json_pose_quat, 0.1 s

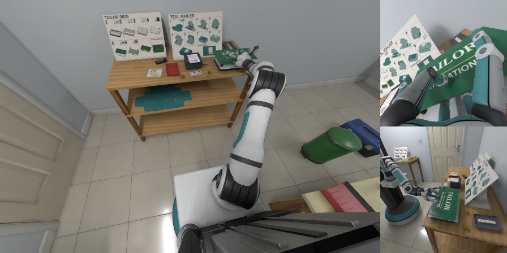R 892 -360 896, 99 -2 -11, -11 1 -99, 32, tips 0 13 128, 86 -28 146, 14 26 156, -13 26 156, -85 -28 147. Base. Head -11 55. Camera 14 170 1364, 56 -11 -82, -20 -98 0
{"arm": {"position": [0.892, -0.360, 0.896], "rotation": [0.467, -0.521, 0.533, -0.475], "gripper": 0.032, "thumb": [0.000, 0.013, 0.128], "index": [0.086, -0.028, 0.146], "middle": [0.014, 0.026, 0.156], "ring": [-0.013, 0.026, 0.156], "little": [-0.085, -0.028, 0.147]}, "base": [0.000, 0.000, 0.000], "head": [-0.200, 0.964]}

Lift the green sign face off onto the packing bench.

{"arm": {"position": [0.891, -0.360, 0.915], "rotation": [0.470, -0.519, 0.530, -0.479], "gripper": 0.017, "thumb": [0.000, 0.021, 0.120], "middle": [0.013, 0.018, 0.155], "ring": [-0.013, 0.018, 0.155], "little": [-0.086, -0.027, 0.147]}}
